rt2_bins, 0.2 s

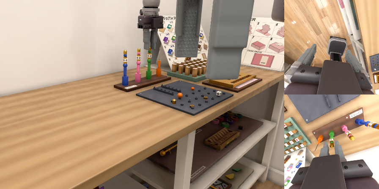R 381 -583 144, -1 0 -100, 92 40 0, 22. L 470 197 254, 0 0 -100, 0 -100 0, 94. Base. Camera 576 457 303, -15 -93 -33, -99 15 3

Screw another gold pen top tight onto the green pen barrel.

0 128 128 128 128 128 129 255 128 128 128 128 128 128 0 128 128 128
